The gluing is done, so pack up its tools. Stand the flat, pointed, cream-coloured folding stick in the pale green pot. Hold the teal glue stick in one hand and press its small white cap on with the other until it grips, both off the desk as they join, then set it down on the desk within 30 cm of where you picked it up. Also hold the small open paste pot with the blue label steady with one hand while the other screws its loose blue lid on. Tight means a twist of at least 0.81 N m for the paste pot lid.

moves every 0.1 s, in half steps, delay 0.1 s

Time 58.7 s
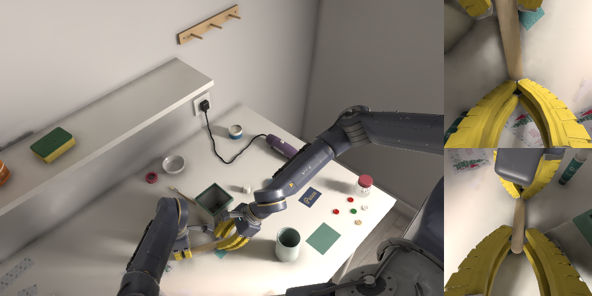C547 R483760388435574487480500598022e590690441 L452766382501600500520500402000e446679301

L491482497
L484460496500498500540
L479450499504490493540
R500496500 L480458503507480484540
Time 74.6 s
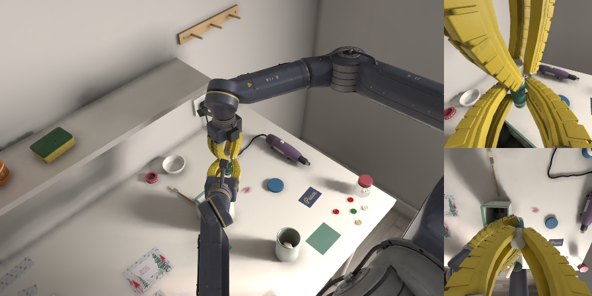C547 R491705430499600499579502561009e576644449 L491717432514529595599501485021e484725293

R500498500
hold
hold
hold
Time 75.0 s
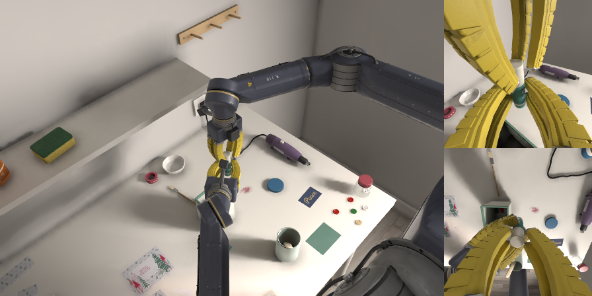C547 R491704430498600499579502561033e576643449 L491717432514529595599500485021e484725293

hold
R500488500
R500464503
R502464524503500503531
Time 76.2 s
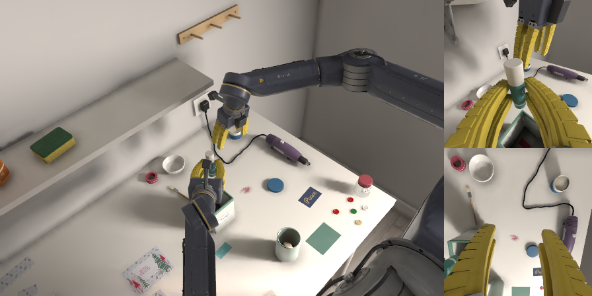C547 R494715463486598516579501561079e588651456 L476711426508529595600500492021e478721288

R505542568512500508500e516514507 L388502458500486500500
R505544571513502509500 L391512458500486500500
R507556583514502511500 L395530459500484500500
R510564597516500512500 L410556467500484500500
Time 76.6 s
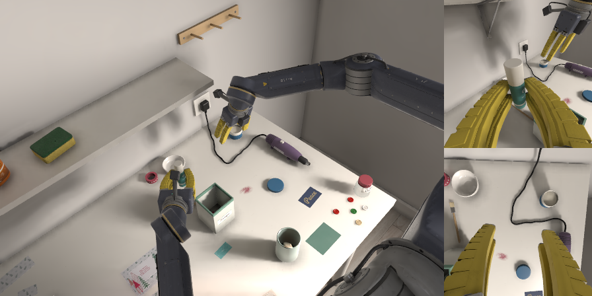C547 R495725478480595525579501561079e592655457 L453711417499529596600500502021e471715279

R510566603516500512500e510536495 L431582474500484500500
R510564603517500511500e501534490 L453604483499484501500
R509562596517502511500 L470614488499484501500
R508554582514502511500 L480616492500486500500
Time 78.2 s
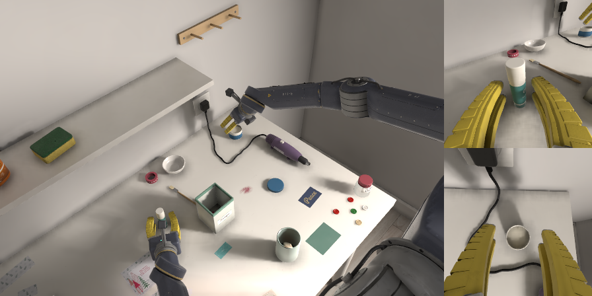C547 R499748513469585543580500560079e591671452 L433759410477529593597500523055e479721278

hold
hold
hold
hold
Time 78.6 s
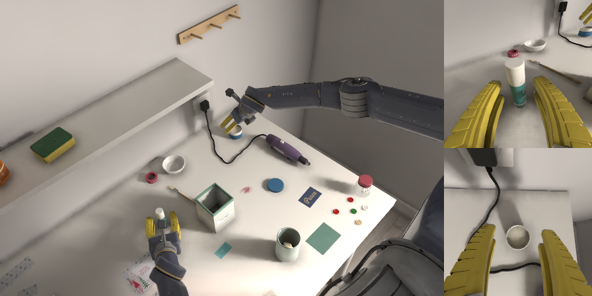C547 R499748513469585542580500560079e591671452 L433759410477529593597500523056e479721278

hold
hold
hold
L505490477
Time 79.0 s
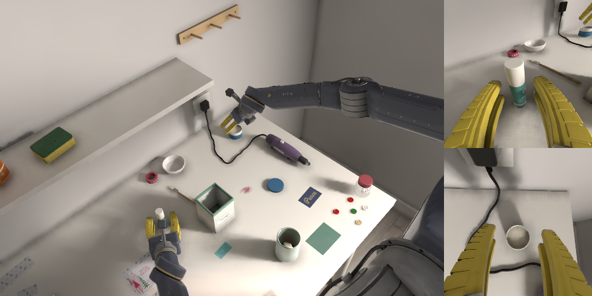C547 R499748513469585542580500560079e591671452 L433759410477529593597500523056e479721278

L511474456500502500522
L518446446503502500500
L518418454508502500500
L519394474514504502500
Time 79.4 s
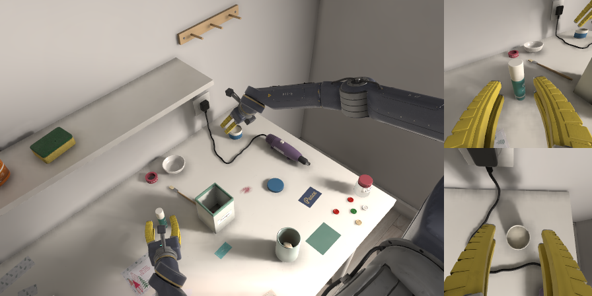C547 R499748513468585542580500560079e591671452 L435753402478529593597500523058e482722269

L517378497519506504500
L516372509519508504500
L516370512519508504500
L514370511519508504500
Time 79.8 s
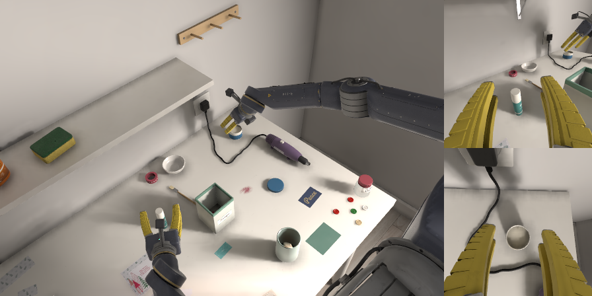C547 R499748513469585542580500560079e591671452 L438729399481518596598500519079e482720262

L517372511520508502500
L530378517521508504500
L548390528523508502500
L572418543524508503500
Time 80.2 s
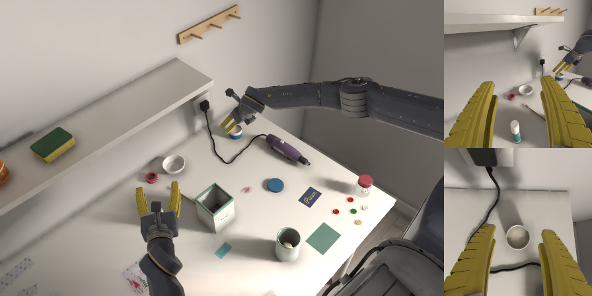C547 R499748513469585542580500560079e591671452 L442702402486504599599500514079e479718264

L592448554524508503500
L607476562523506502500
L610490564520506502500e567550569
L611498566518506501500e563540562
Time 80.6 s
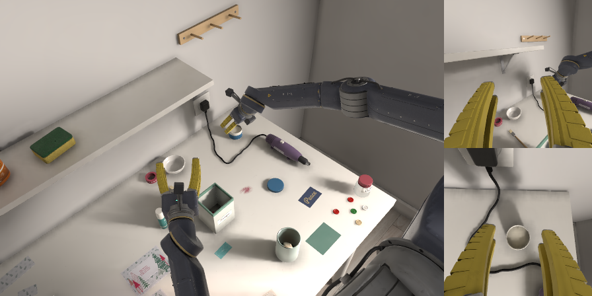C547 R499748513469585542580500560079e591671451 L460689413491488599600500509079e489728277

L608500563518508501500e556532558
L604514559518508501500e542522545
L591528552518506501500e515506531
L569534540513504501500
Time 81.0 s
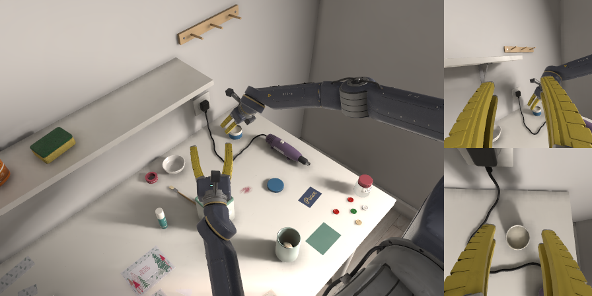C547 R499748513469585543580500560079e591671452 L483690426496475597600500504079e501735290

L545532525508504500500
L522520512
hold
hold
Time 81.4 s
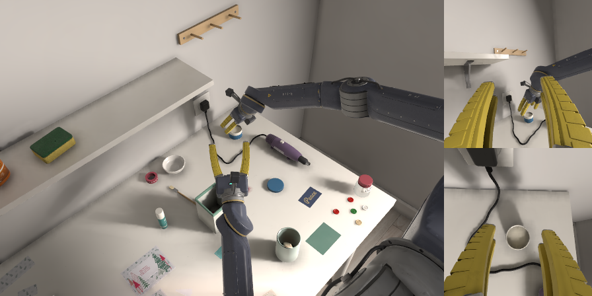C547 R499748513469585543580500560079e591671452 L494696432498467594600500502079e499734292

hold
R500514503
R500530503
R500538500
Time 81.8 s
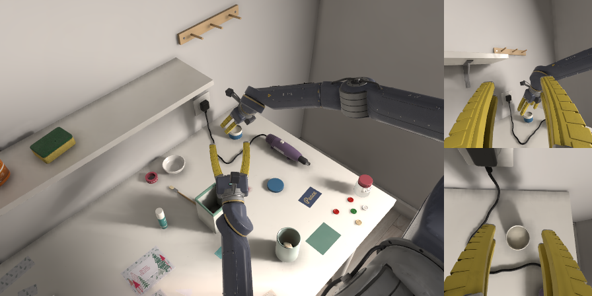C547 R499749514469585543580500560079e590671451 L494696432498468595600500502079e499734292

R500534500
R501530501
R500524500
R500512500
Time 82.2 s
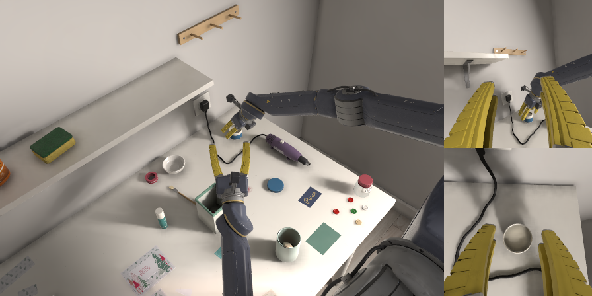C547 R499756514469585542580500560079e587676447 L494696432498468595600500502079e499734292

hold
hold
R500500500500500500464
hold
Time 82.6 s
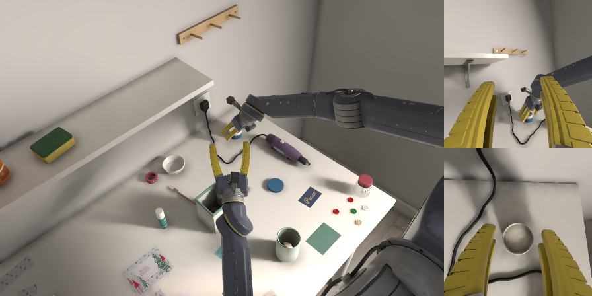C547 R499758514469585542580500560079e586677446 L494696432498468595600500502079e499734292

hold
hold
hold
hold
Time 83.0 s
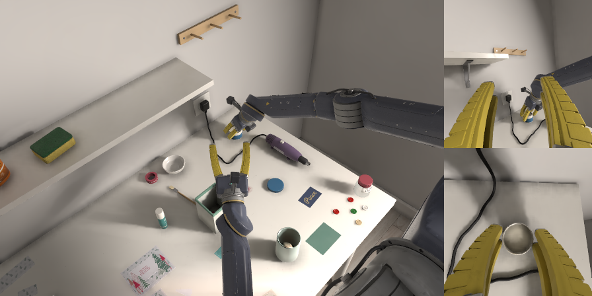C547 R499758514469585542580500560051e586677446 L494696432498468595600500502079e499734292

hold
hold
R500502500500500500493
R500502500500500500504
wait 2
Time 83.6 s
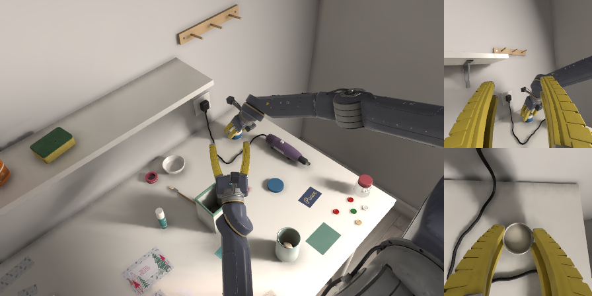C547 R499758514468585543580500560048e586677446 L494696432498468595600500502079e499734292

hold
hold
hold
R499478499
R498454493
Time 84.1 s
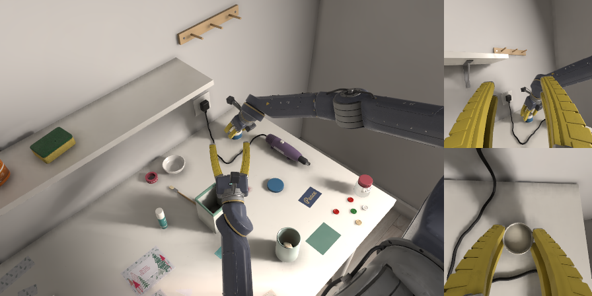C547 R499757514469585542580500560048e586677446 L494696432498468595600500502079e499734292

R496430472
R495422444
R495416427e548450542
R495416418
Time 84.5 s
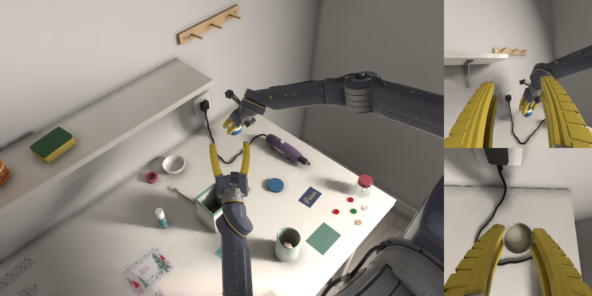C547 R498743506468584543580499560048e594669454 L494696432498468595600500502079e499734292

R493418414
R492418415
R492426424
R494436434
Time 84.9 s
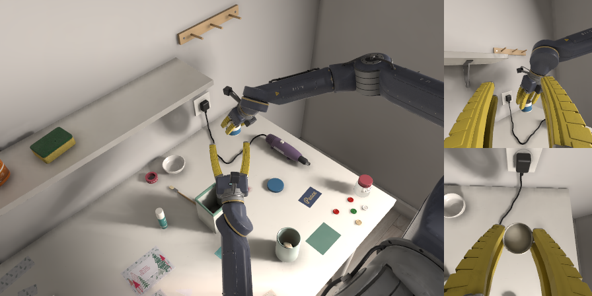C547 R497726488468584543580500560048e600657460 L494696432498468595600500502079e499734292

R494446442
R495450446
R492442438e490466502
R492428427e483442501
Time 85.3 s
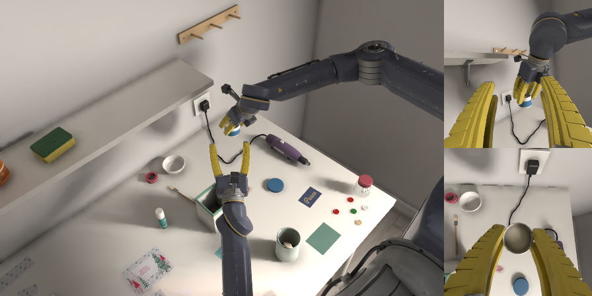C547 R496714476468585543580500560048e599649462 L494696432498468595600500502079e499734292

R492420418e474420495
R492418415e473420491
R492422418
R493428425
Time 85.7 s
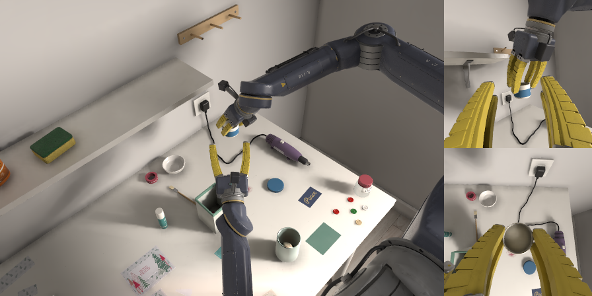C547 R495698459468585543580500560048e595635461 L494696432498468595600500502079e499734292

R494444442
R496462461
R498480479
hold
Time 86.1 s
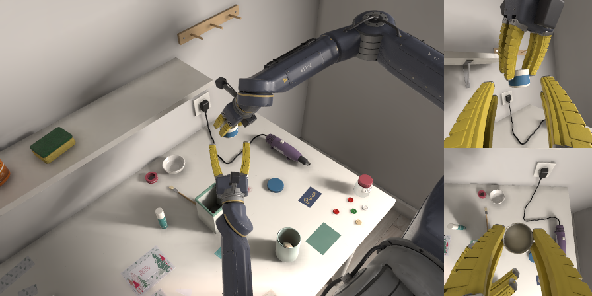C547 R494687448469585543580499560048e590625458 L494696432498468595600500502079e499734292

hold
hold
R499500499500492500500 L499500524
R500500500500484500500 L500502550
R501500501499476501500 L501500566
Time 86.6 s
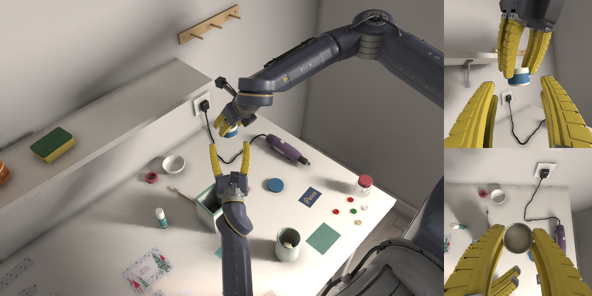C547 R494687447468585542579499562048e590624458 L494696434498468595600500502079e499734294

R500500500499472501500 L501500564
R500500500500474500500 L499500554500500500500
R500498500500482500500 L498502540
R499498499500490500500 L499500521
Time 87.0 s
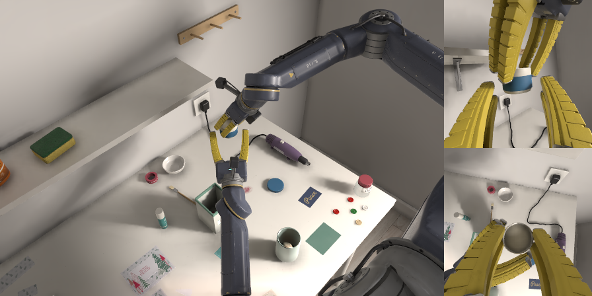C547 R494687448461585535566500575048e596626461 L494696447499467594600500501079e497731306

R500498500
hold
L500502497500500500460
L501502499500500500460
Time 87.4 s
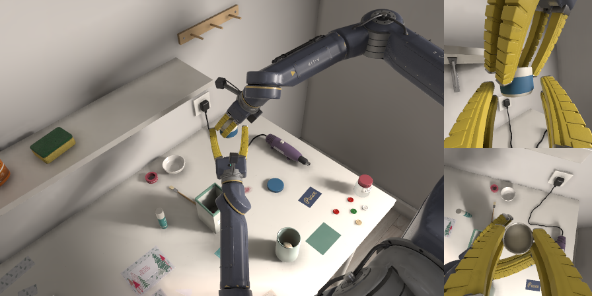C547 R494687448459585533563500578048e597626461 L494696450498467595600500502079e496731309

R500500500 L500500500500500500460
hold
L500500500500500500460
L500500500500500500460
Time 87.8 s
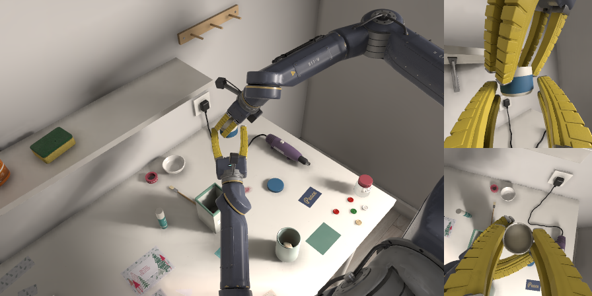C547 R494687448459585533563500578048e597626461 L494696450498467594600500502063e496731309

L500500500500500500460
L500500500500500500490
L500500500500500500490
L501500501500500500490
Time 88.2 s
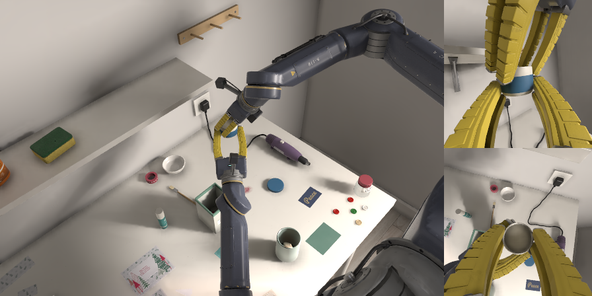C547 R494687448459585534563500578048e597626461 L494696449498467594600500502050e497731309

hold
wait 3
R499500499499500501533
hold
hold
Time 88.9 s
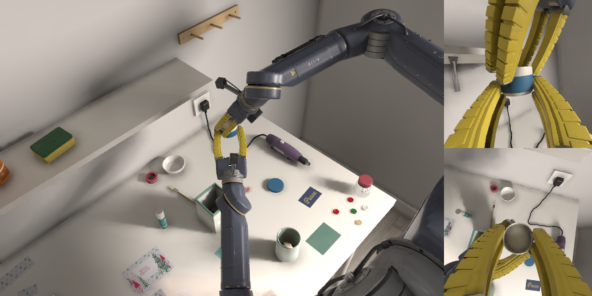C547 R494687448459585534563500577048e597626461 L494696449498467594600500502050e497731309

hold
hold
R501500501500500500500
hold
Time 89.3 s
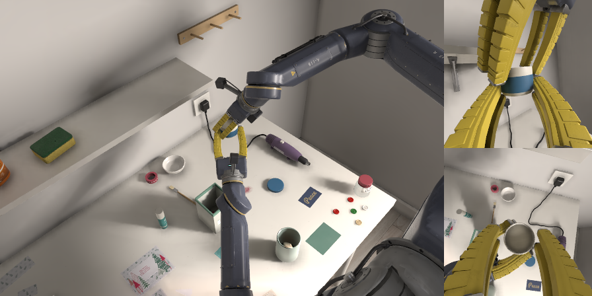C547 R494687447459585533563500578072e597626461 L494696450498467594600500502050e497731309

hold
R500488500
R500466500
R511440500499500499500e510464501
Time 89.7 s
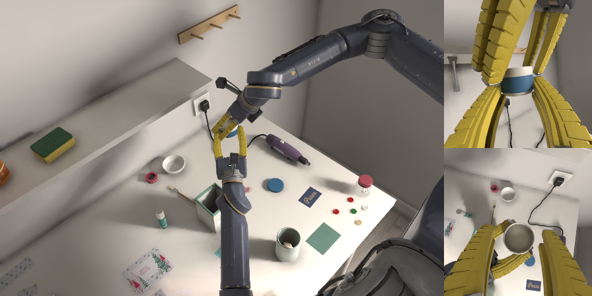C547 R494686448459585533563500578081e597626462 L494696450498467594600500502050e497731309

R534422499496500493500e526450505
R565432498493502490500
R596462494491502489500
R614498495488502486500
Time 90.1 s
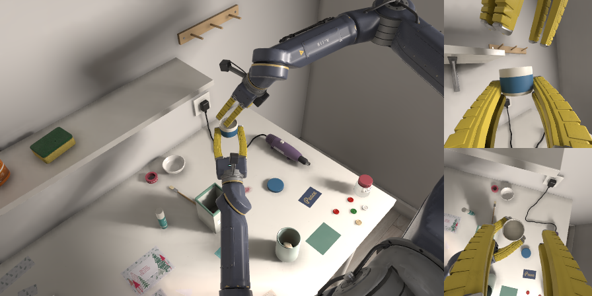C547 R501672447462587531563500577081e603616463 L494696450498467594600500502050e497731309

R617522495487502485500
R599554494485502483500
R569588496487504482500
R541614497488504483500e509568511
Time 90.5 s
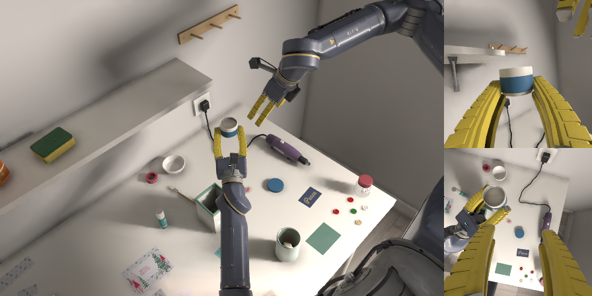C547 R524675446471593524565501576081e619615467 L494696450498467594600500502050e496731309

R520620497488502486500
R513622498488502486500
R507620498490502488500
R507622498490502488500
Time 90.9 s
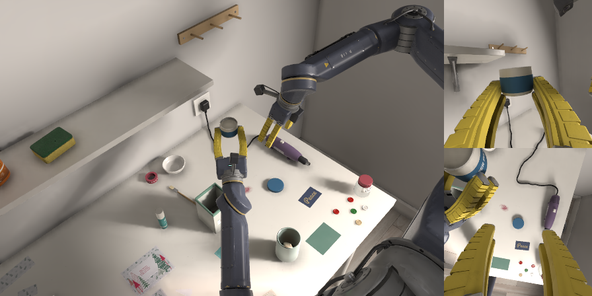C547 R530700446481597516566500575081e619630469 L494696450498467594600500502050e497731309

R507620498488502489500
R507620498488502489500e487580491
R508620500491502489500e487580488
R510618498491502489500
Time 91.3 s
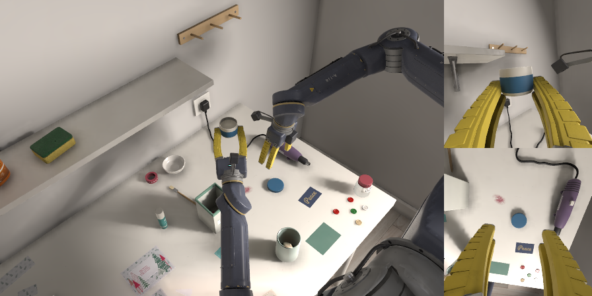C547 R531726445491599508567500574081e616646467 L494696450498467594600500502050e497731309

R507610498491502489500
R506590500493502493500
R504568498494502495500
R504542498
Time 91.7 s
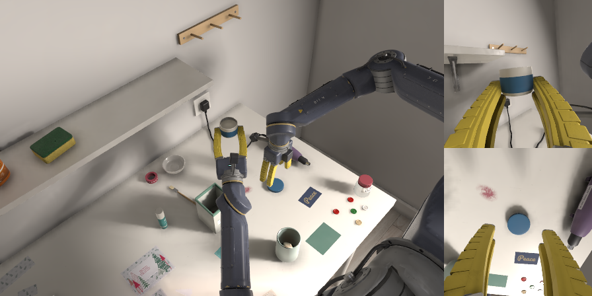C547 R532749445499600502568500573081e612660464 L494696450498467594600500502050e497731309

hold
hold
R500498500500500500500
hold
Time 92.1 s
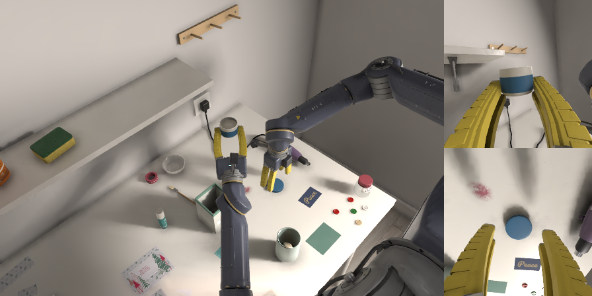C547 R533755445500600500569500573081e611663463 L494696450498467594600500502050e497731309

hold
R499514501
R500528503
R501536501
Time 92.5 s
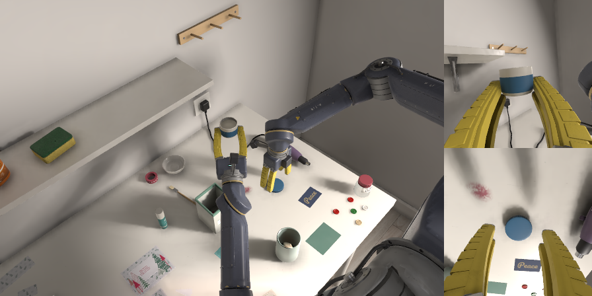C547 R533756445500600500569500573081e611664463 L494696450498467594600500502050e497731309

R501536501
R500530500
R500524500
R500514500
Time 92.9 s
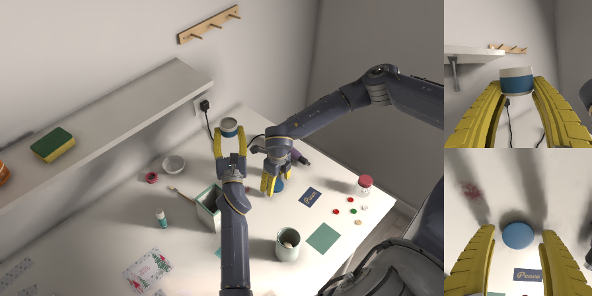C547 R533763445500600500569500573081e610668461 L494696450498467594600500502050e497731309

hold
hold
R500500500500500500460
R500500500500500500460
R500500500500500500460
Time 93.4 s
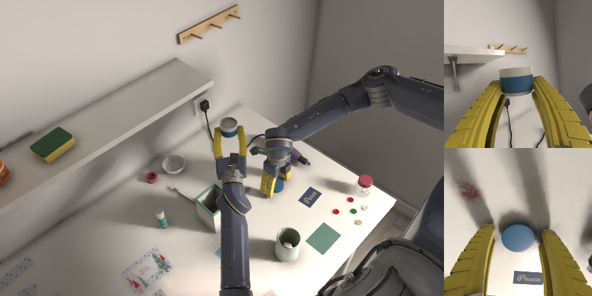C547 R533765445500600500569500573081e610669460 L494696450498467594600500502050e497731309

R500500500500500500460
R500500500500500500460
R500500500500500500460
R500500500500500500490
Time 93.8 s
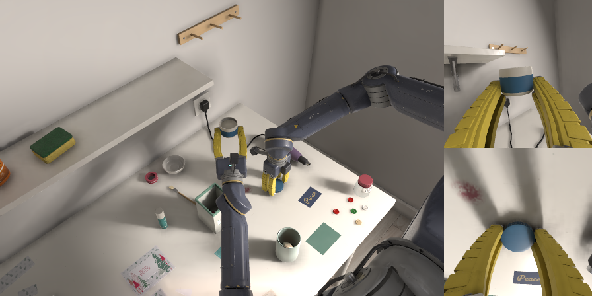C547 R533764445500600500569500573054e610669460 L494696450498467594600500502050e497731309

R500502500500500500490
R500502500500500500490
R500502500500500500490
hold
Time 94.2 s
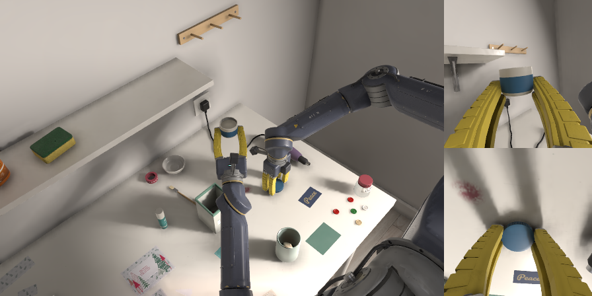C547 R533764445500600500569500573052e610669460 L494696450498467594600500502050e497731309

hold
hold
hold
hold
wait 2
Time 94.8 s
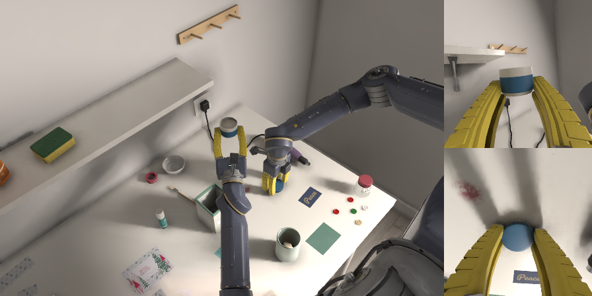C547 R533764445500600499569500573052e610669460 L494696450498467594600500502050e497731309

R500478500e506492505
R499452501
R493420502
R487400499
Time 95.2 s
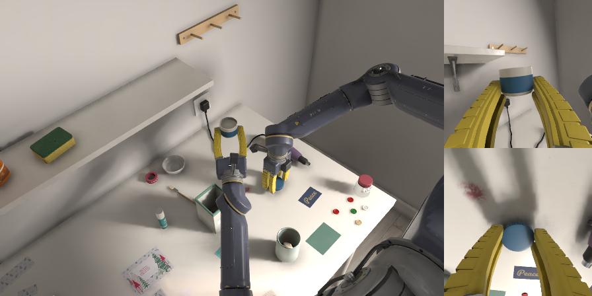C547 R533759446500600500569500573052e611667462 L494696450498467594600500502050e497731309

R483384501
R482380502
R482378502e493426510
R482378502e493428507
